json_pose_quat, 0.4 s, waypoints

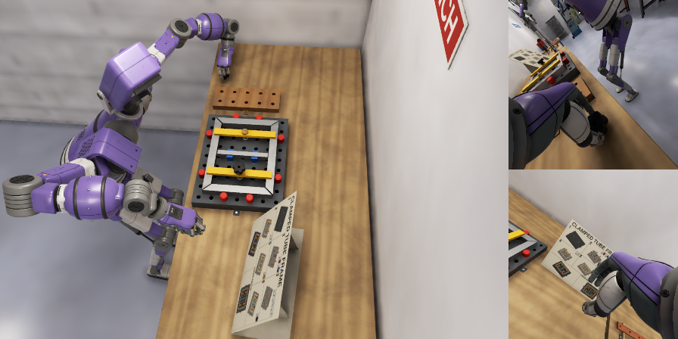R 350 -379 326, 0 0 -100, 100 0 0, 40, tips 15 19 124, 24 75 126, 7 75 126, -10 41 66. L 299 591 31, 0 0 -100, 11 99 0, 22, tips 15 -20 124, 16 -70 125, 6 -44 71, -10 -40 63. Base. Camera 640 -974 1529, -8 56 -82, 99 10 -2
{"right": {"position": [0.350, -0.379, 0.326], "rotation": [0.002, -0.708, -0.707, 0.001], "gripper": 0.040, "thumb": [0.015, 0.019, 0.124], "index": [0.024, 0.075, 0.126], "middle": [0.007, 0.075, 0.126], "ring": [-0.010, 0.041, 0.066]}, "left": {"position": [0.299, 0.591, 0.031], "rotation": [0.001, -0.056, -0.998, -0.001], "gripper": 0.022, "thumb": [0.015, -0.020, 0.124], "index": [0.016, -0.070, 0.125], "middle": [0.006, -0.044, 0.071], "ring": [-0.010, -0.040, 0.063]}, "base": [0.000, 0.000, 0.000]}

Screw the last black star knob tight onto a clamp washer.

{"right": {"middle": [0.007, 0.075, 0.125], "ring": [-0.010, 0.041, 0.065]}, "left": {"position": [0.310, 0.575, 0.067], "rotation": [0.002, -0.015, -1.000, -0.001], "gripper": 0.007, "thumb": [0.016, -0.034, 0.121], "index": [0.017, -0.055, 0.122], "middle": [0.007, -0.044, 0.067], "ring": [-0.010, -0.040, 0.059]}}
